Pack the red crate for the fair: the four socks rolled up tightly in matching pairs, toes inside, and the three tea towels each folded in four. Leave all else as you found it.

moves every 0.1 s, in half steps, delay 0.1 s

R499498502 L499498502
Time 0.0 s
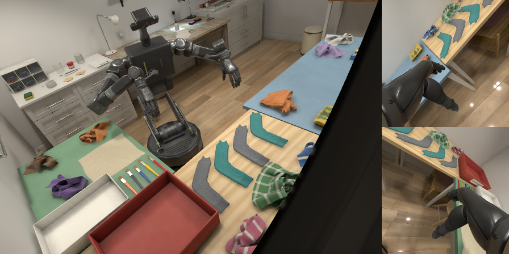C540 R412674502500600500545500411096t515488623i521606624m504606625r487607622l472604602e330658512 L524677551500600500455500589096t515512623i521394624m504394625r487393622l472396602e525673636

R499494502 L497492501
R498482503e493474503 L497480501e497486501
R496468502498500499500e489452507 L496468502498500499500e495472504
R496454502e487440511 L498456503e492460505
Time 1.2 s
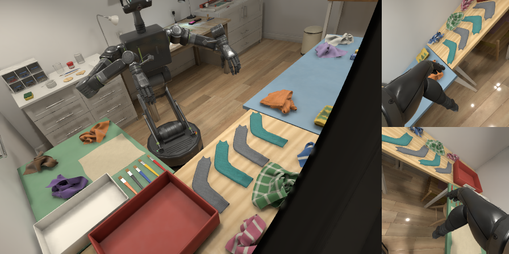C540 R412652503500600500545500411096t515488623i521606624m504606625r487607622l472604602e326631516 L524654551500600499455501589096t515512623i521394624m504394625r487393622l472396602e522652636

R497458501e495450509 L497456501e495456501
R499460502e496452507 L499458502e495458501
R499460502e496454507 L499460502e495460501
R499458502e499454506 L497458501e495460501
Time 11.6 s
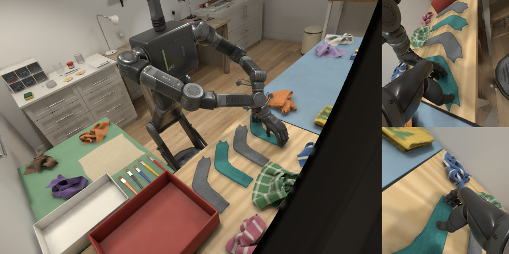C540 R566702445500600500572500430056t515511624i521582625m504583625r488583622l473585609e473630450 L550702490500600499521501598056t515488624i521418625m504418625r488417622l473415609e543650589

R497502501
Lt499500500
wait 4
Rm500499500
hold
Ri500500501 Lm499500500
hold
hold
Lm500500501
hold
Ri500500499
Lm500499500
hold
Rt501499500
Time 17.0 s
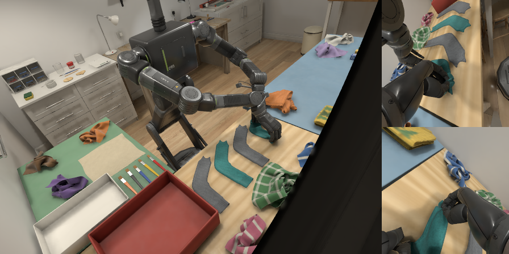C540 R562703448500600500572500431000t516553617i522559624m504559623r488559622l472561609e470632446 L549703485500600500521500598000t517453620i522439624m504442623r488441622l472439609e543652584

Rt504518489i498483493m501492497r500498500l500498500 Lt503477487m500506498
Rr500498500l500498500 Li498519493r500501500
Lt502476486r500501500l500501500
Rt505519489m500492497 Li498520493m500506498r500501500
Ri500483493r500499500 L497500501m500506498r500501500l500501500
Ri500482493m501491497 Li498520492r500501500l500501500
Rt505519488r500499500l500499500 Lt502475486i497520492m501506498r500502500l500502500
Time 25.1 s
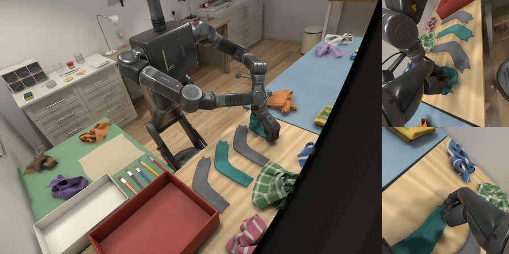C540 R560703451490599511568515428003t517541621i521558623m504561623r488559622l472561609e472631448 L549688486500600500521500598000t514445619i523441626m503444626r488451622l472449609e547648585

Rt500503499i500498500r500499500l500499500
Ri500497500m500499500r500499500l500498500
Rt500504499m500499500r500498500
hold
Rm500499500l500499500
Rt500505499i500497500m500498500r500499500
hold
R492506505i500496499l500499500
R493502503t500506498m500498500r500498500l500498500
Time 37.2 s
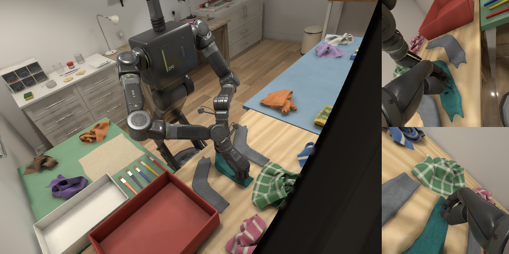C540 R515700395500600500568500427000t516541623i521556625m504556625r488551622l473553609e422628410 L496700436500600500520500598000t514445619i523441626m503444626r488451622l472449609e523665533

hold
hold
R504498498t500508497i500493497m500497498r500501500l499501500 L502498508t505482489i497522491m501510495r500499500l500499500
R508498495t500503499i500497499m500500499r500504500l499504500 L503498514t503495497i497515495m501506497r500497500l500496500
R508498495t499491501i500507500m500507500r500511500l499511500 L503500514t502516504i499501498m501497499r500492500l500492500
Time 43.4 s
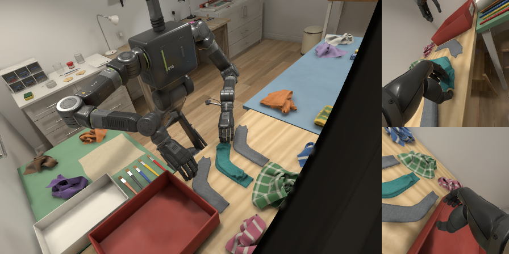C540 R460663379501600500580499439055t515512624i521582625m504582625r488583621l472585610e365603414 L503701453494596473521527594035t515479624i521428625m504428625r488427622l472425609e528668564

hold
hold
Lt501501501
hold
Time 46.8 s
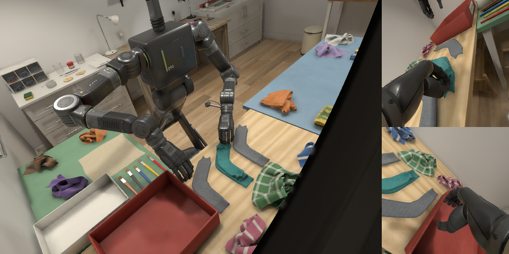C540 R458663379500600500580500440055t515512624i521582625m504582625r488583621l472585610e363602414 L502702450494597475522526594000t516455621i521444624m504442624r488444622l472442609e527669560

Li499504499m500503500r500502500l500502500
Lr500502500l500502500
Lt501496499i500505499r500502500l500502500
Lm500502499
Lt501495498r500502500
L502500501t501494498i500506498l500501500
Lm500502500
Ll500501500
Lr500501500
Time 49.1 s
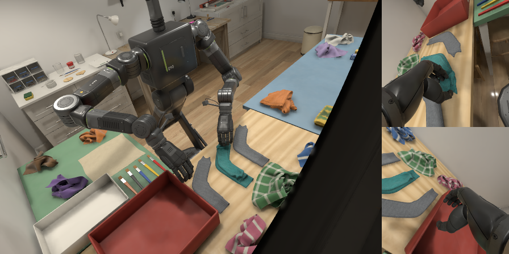C540 R458663379500600500580500440055t515512624i521582625m504582625r488583621l472585610e363602414 L502699449500600499522501597034t515478624i521429626m504429625r488428622l473426609e529666547

L500504500511500497500
L500504500
L502504501
L501508503
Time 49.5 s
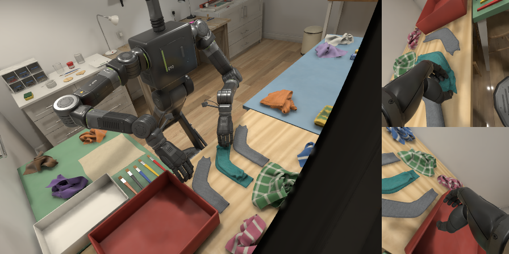C540 R458663378500600500580500440055t515512624i521582625m504582625r488583621l472585610e363602414 L502700448501600505522495597034t515478624i521429626m504429625r488428622l473426609e529666543

L501510503
L501512503
L501512503
Li500499500
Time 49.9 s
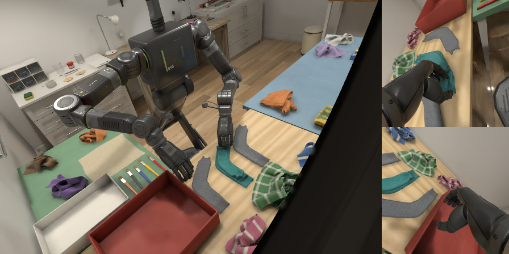C540 R458663379501600500580500440055t515512624i521582625m504582625r488583621l472585610e363602414 L502702448501600504522496597033t515478624i521430625m504429625r488428622l473426609e528666543

L502510504503500499500
Li500498500
Lm500498501
Li501497501
L502508508492500502500
L503508511482500503500t500498500i500498501m500500501r500502500l500503500
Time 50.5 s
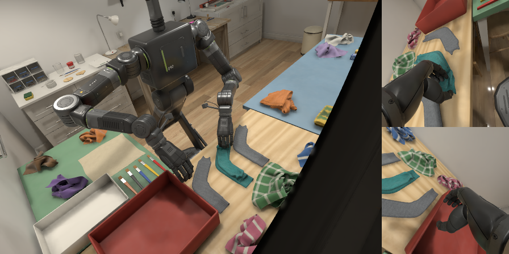C540 R458663379501600500580500440055t515512624i521582625m504582625r488583621l472585610e363602414 L502702448501600503522497597033t515478624i521430625m504430624r488428622l473426609e528666543

L502508508484500504500t500497500i500499501m500499501r500506500l500506500
L501508503488500504500t500492499i500502500m500501500
L501508498491500504500t500496500i500504500m500504500r500503500l500502500
L500510496492500502500t500497500i500502500m500501500r500502500l500502500
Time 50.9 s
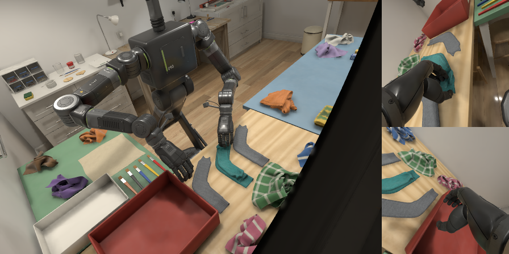C540 R458663379501600500580500440055t515512624i521582625m504582625r488583621l472585610e363602414 L502702449498600491522509597032t515477624i521430625m504430625r488433622l472431609e528668550

L500510496490500501500t501493499i500504499m500502500r500502500l500502500
L501512498490500501500t501489498i500504499m500502499r500503500l500503500
L502514497492500502500t501484497i500506499m500503499
L500512496493500503500t501486497i500505499m500503499r500502500l500502500
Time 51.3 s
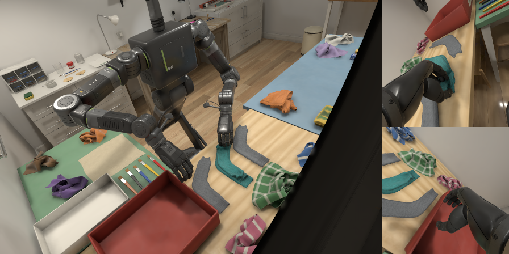C540 R458663379501600500580500440055t515512624i521582625m504582625r488583621l472585610e363602414 L501702448497599486522515596022t515471623i521435625m504433625r488436622l472434609e527668552

L500510496495500501500i500504499m500503500r500502500l500502500
L501506498495500501500t501495499i500504499m500503500r500503500l500503500
Lm500502500
Lt500497500i500503500m500502500r500502500l500502500
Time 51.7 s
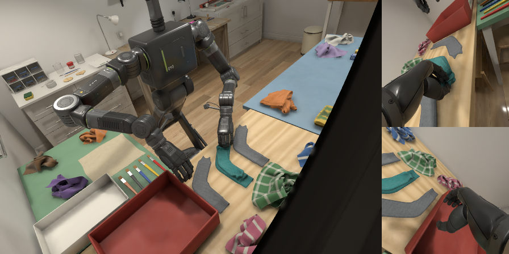C540 R458663379501600500580500440055t515512624i521582625m504582625r488583621l472585610e363602414 L501703446496598482522519596006t516460621i521440624m504437624r488439622l472436609e527669553

Lr500502500l500502500
Lt500500501r500502500l500502500
Lt500498499i500504499m500502500r500503500l500503500
Lt500497499m500502500
Lt500496499i499504499m500503500
Li499504499m500502500
Li499505499m500502500r500501500l500501500
Lt500505503i500496501m500501501r500504500l500504500
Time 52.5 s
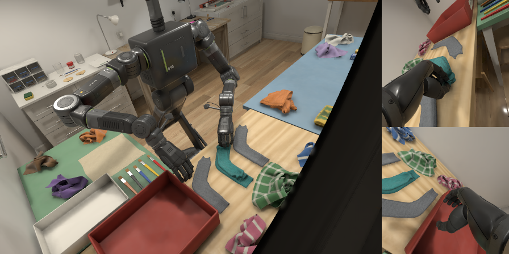C540 R458663379501600500580500440055t515512624i521582625m504582625r488583621l472585610e363602414 L501703446496598481522519596003t515458622i521441624m504440624r488443622l472441609e527669554

Lm500502501r500505500l500505500
Lt500508502m500503501r500505500l500505500
Lm500504501r500505500l500505500
Lm500505500r500505500l500505500
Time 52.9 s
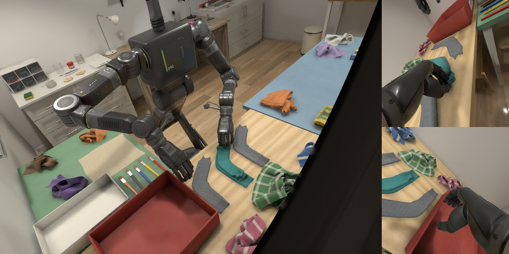C540 R458663379501600500580500440055t515512624i521582625m504582625r488583621l472585610e363602414 L501703446496598481522519596005t516460623i521438625m504442625r488448622l472446609e527669554

Lm500505500r500505500l501504500
Lt500501501i500501500m500501499r500495500l501496500
Lt500495499i500503499m500501499l501493500
Lt501490497i500506498m500502498l500494500
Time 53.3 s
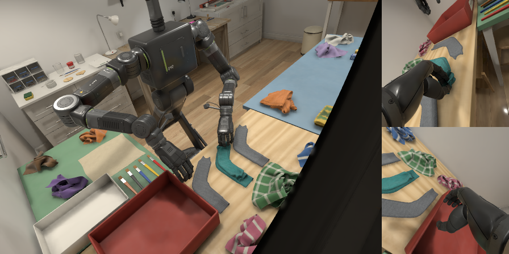C540 R458663379501600500580500440055t515512624i521582625m504582625r488583621l472585610e363602414 L501702446496598481522519596006t516462623i521438625m504444625r488450622l473448609e527669554

Lt501490497m500503499r500498500
L501506503500500500500i500505499
Li500504499
L502506504
Li500504499m500503500r500501500l500501500
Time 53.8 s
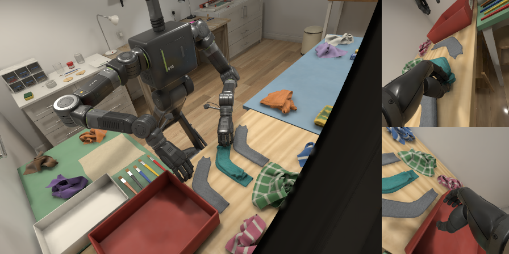C540 R458663379501600500580500440055t515512624i521582625m504582625r488583621l472585610e363602414 L501703446496598481522520595000t516458622i521441624m504445624r488446622l472444609e527669554

Lm500503499
Lt501493497
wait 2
L502500501505500499500
L500494500511500497500
L499490497514500497500
L500486496514500497500
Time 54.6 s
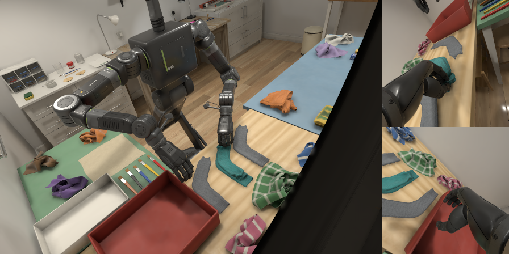C540 R458663379500600500580500440055t515512624i521582625m504582625r488583621l472585610e363602414 L501702446497599484522516596000t516457622i521441624m504445624r488447622l472444609e527668552

L500484493518500497500
L498484492524500496500
L497484489527500493500
L497482489527500493500
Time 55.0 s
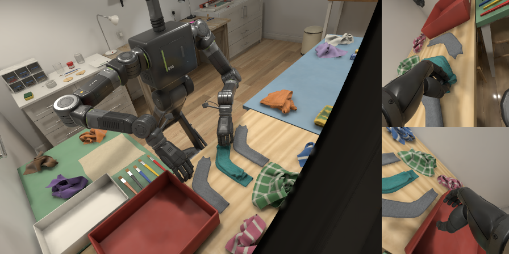C540 R458663379500600500580500440055t515512624i521582625m504582625r488583621l472585610e363602414 L501700445499600498522502597000t516457622i521441624m504446624r488447622l472445609e528666543

L499482490527500493500
L498484492527500493500
L496484491527500493500
L496484491525500494500
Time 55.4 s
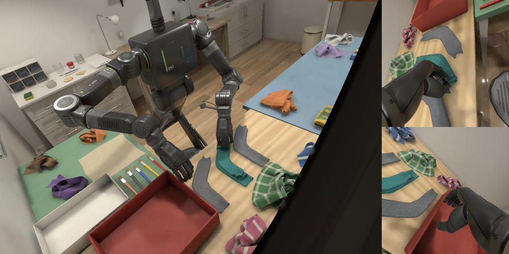C540 R458663378500600500580500440055t515512624i521582625m504582625r488583621l472585610e363602414 L501697443505598518522481596000t516457622i521441624m504446624r488447622l472445609e528662530

L499488495515500498500
hold
hold
hold
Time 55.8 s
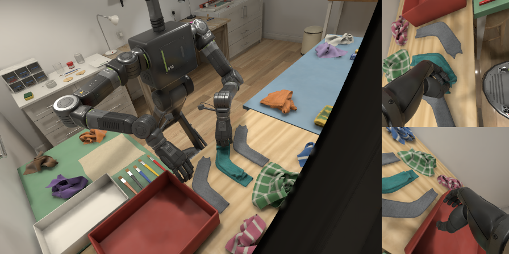C540 R458663378500600500580500440055t515512624i521582625m504582625r488583621l472585610e364602414 L500695442507595530521469593000t516457622i521441624m504446624r488447622l472445609e526658522

hold
hold
L500498504 B501500500
L500498507 B502499500
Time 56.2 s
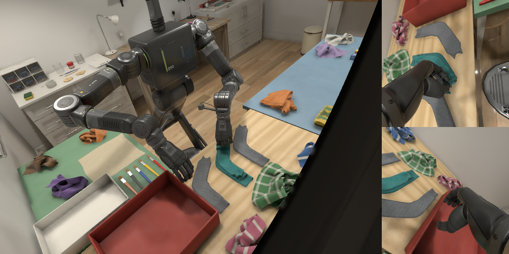C540 R458663378500600500580500440055t515512624i521582625m504582625r488583621l472585610e364602414 L500695442507595530521469593000t516457622i521441624m504446624r488447622l472445609e526658522

L500500512 B504497500
L496500514 B506496500
R500498500 L495498516 B508496500
L496498519 B509496500
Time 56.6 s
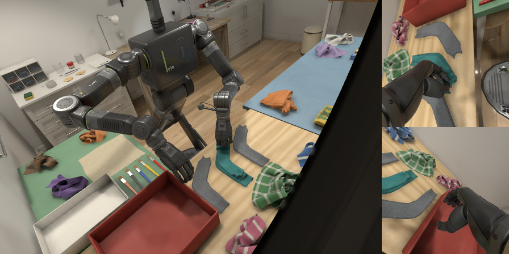C540 R458663376501600500580500440055t515512624i521582625m504582625r488583621l472585610e364602413 L500695442507595530521469593000t516457622i521441624m504446624r488447622l472445609e527659522

L497498524 B510495500
L496500530 B511494500
L493500531 B512493500
L491498530 B513493500
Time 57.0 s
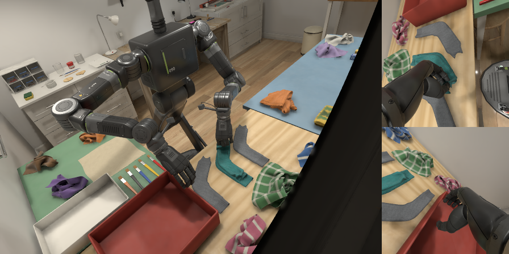C540 R460663371500600500580500440055t515512624i521582625m504582625r488583621l472585610e365602408 L500695443507595530521470593000t516457622i521441624m504446624r488447622l472445609e529661521

L493498531 B514492500
L495498532 B514492500
L494498534 B514492500
L492500533 B514493500
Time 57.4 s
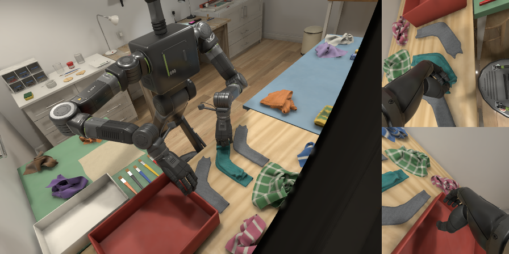C540 R461663364501600500580500440055t515512624i521582625m504582625r488583621l472585610e367602401 L500694442507595530521470593000t516457622i521441624m504446624r488447622l472445609e531662520

L491500534 B514493500
L494498534 B513493500
L493498531 B513493501
L493498526 B512493501
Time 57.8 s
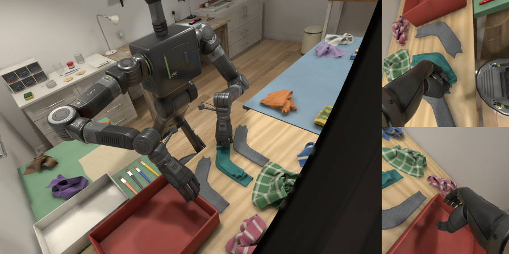C540 R463663358500600500580500440055t515512624i521582625m504582625r488583621l472585610e369602395 L500694443507595530521470593000t516457622i521441624m504446624r488447622l472445609e534664518

L494500525503500499500 B511494500
L496498523 B510495500
L497498521500500500500 B508495500
L499498518 B506496500
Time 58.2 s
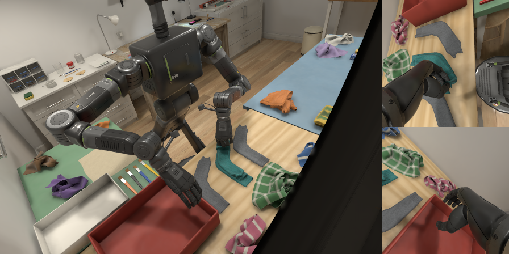C540 R465663353500600500580500440055t515512624i521582625m504582625r488583621l472585610e370602389 L501694442507595531521469593000t516457622i521441624m504446624r488447622l472445609e535665517

L496498514 B505497500
L497498510 B504498500
L499500506
hold
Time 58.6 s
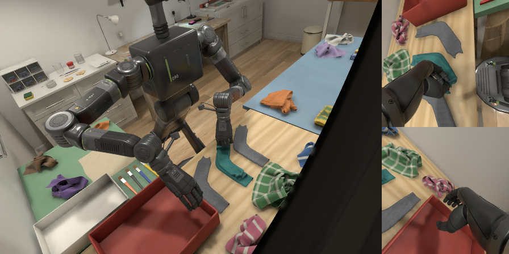C540 R465663351500600500580500440055t515512624i521582625m504582625r488583621l472585610e371602387 L501694442507595530521469593000t516457622i521441624m504446624r488447622l472445609e536665516

L500498504
hold
hold
hold
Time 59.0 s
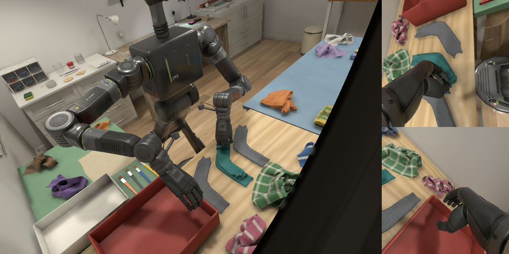C540 R465663351500600500580500440055t515512624i521582625m504582625r488583621l472585610e371602387 L500695443507595530521469593000t516457622i521441624m504446624r488447622l472445609e536666516

L500498493511500497500
L497498486524500496500e501482440
L496498484529500494500e509468426
L498498485527500493500e510464429
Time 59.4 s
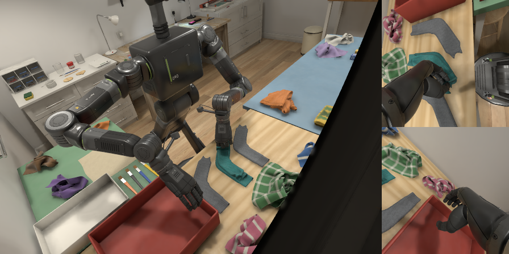C540 R465663351500600500580500440055t515512624i521582625m504582625r488583621l472585610e371602387 L500694441509591541520458589000t516457622i521441624m504446624r488447622l472445609e536664510

L498498485527500493500e506462431
L498498485527500493500e502460431
L498500485527500493500e498460433
L497500486527500493500e493460438
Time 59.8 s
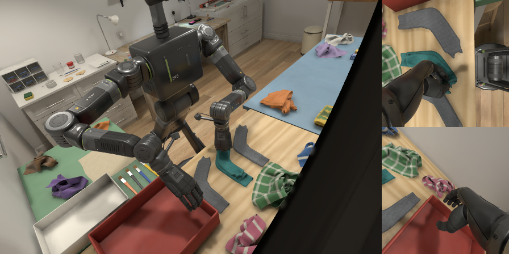C540 R465663351500600500580500440055t515512624i521582625m504582625r488583621l472585610e371602387 L499694438514580559518440578000t516457622i521441624m504446624r488447622l472445609e538656496

L497500486526500495500e488460442
L497502486526500495500e485460444
L497506489526500495500e481462446
L497508489525500494500e476464446
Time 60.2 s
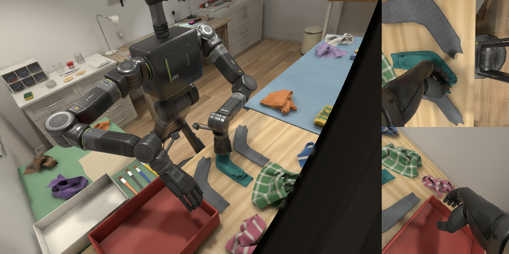C540 R465663351500600500580500440055t515512624i521582625m504582625r488583621l472585610e371602387 L499695435517565574515424564000t516457622i521442624m504446624r488447622l472445609e536648483

L498508487525500494500e470464449
L498510487525500494500e463466450
L497510489525500494500e453468451
L496510491523500493500e448472455
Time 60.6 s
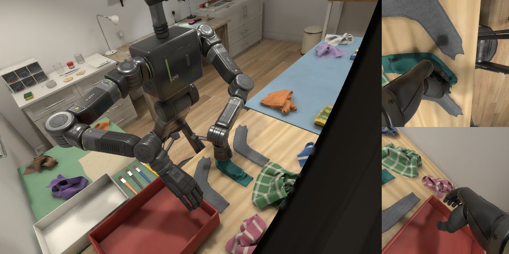C540 R465663351500600500580500440055t515512624i521582625m504582625r488583621l472585610e371602387 L498696433519549585511413547000t516457622i521442624m504446624r488447622l472445609e530640472

L499506495514500497500e464482471
hold
L501498503
hold
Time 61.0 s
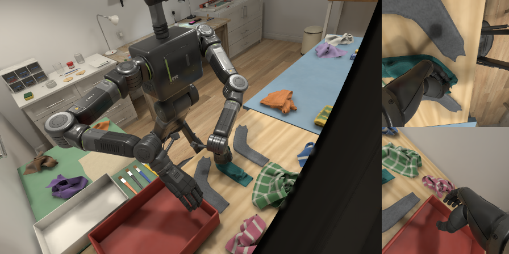C540 R465663351500600500580500440055t515512624i521582625m504582625r488583621l472585610e371602387 L498697432520540589509409539000t516457622i521442624m504446624r488447622l472445609e523636466

hold
hold
hold
L498498503
hold
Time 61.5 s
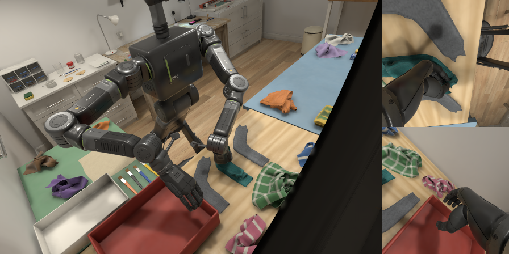C540 R465663351500600500580500440055t515512624i521582625m504582625r488583621l472585610e371602387 L498697432520541589509409540000t516457622i521442624m504446624r488447622l472445609e523636467

hold
hold
L499498497497500501500
L498498492492500502500
L496498491490500501500
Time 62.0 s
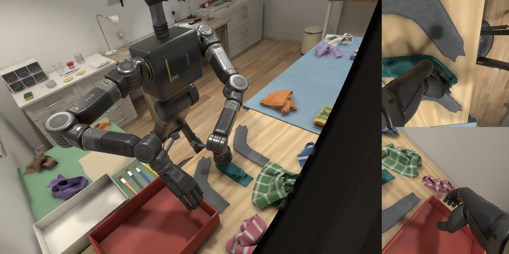C540 R465663351500600500580500440055t515512624i521582625m504582625r488583621l472585610e371602387 L498697431520541589509409540000t516457622i521442624m504446624r488447622l472445609e523636467

L498500492490500501500
L498500492492500502500
L498498492489500503500t500494498
L499498495483500506500t500497499i500503499m501500500r500498500l500498500
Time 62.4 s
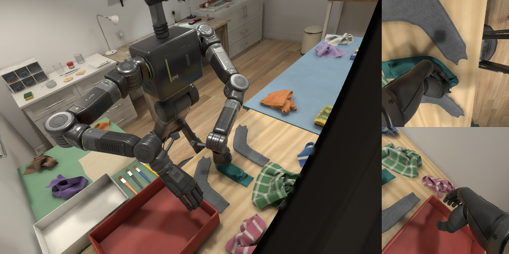C540 R465663351500600500580500440055t515512624i521582625m504582625r488583621l472585610e371602387 L497698429520548586511412546000t516457622i521442624m504446624r488447622l472445609e524636467

L502500497475500506500t499504502i500500501m500496501r500495500l500495500
L501500498471500506500t499509502i500498501m500494501r500493500l500493500
L500498500471500506500t499510502m500494501
L498498499473500507500t499507501
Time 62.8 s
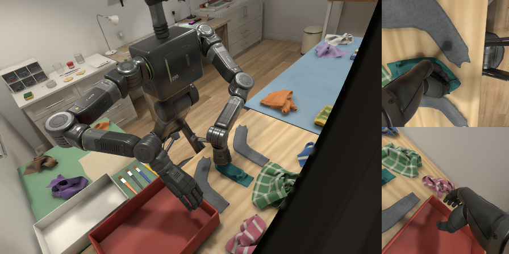C540 R465663351500600500580500440055t515512624i521582625m504582625r488583621l472585610e371602387 L497699427518562577514421560003t515460623i521441625m504443625r488442622l472440609e531637471

L498500499472500509500i500498500r500498500l500498500
L498500499470500508500i500499500
L500500500471498506500t500502500i500498500m500498500r500498500l500498500
L501498503470500508500
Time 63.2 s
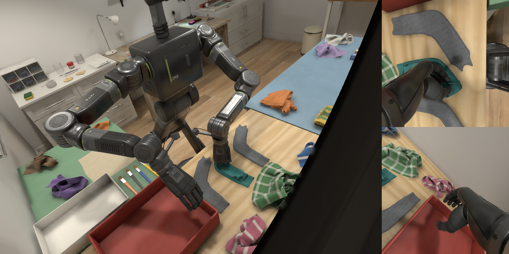C540 R465663351500600500580500440055t515512624i521582625m504582625r488583621l472585610e371602387 L496699425514578561518437575013t515467624i521439625m504440625r488439622l472437609e539640479

L502496504469500509500t500502500i500498500m500497500r500498500l500498500
L502496504467500508500
L500496504467500508500t500502500i500498500m500498500r500498500l500498500e532510545
L500498504467500508500r500498500
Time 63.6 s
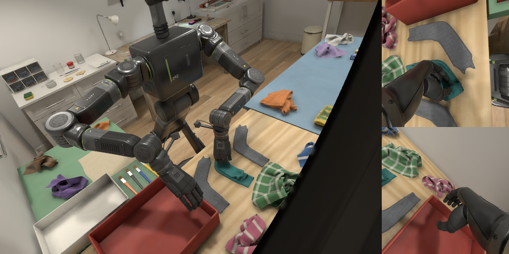C540 R465663351500600500580500440055t515512624i521582625m504582625r488583621l472585610e371602387 L496699425510590542520457588017t514469624i521437625m504437625r488437622l472435609e546643488

L501496505467500508500t501503500i500498500m500498500r500497500l500498500
L501496505465500507500r500498500l500498500
L501498505465500507500t500502500i500498500m500498500r500498500l500498500
L501500505467500508500i500498500l500498500
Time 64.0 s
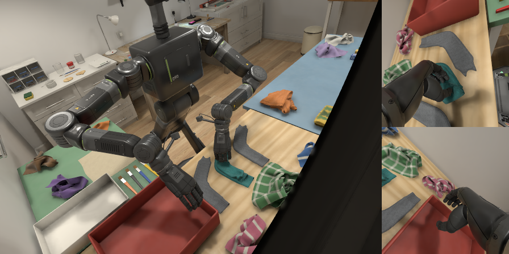C540 R465663351500600500580500440055t515512624i521582625m504582625r488583621l472585610e371603387 L496699424504598518522481596022t515472624i521435625m504435625r488434622l472432609e551646499

L500498504470500508500t500501500m500499500
L501498503481500505500
hold
hold
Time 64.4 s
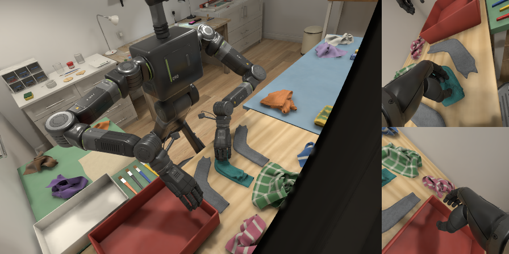C540 R465663351500600500580500440055t515512624i521582625m504582625r488583621l472585610e371603387 L496699424500600498523502597025t515473624i521433625m504433625r488433622l472431609e553650509

hold
L501500503
hold
L502500504
Lt501500501
